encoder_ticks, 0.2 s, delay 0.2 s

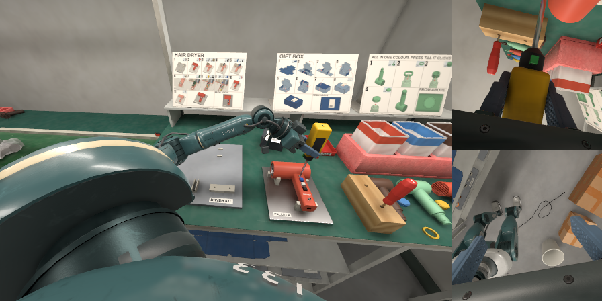R joints 5 119 30 122 -47 100 -138, 280 -308 374, 0 0 -100, 0 -100 0, 110. L joints 45 48 -37 103 -99 52 -18, 565 153 209, 54 -68 -49, 78 62 0, 42. Torso joints 502. Base. Head 47 39. Camera 87 62 521, 53 57 -63, 73 -68 0
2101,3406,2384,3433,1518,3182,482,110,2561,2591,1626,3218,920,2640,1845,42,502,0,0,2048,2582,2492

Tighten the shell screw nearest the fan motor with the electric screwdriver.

2098,3408,2385,3431,1519,3180,481,110,2560,2588,1623,3207,935,2647,1821,32,502,0,0,2048,2581,2492
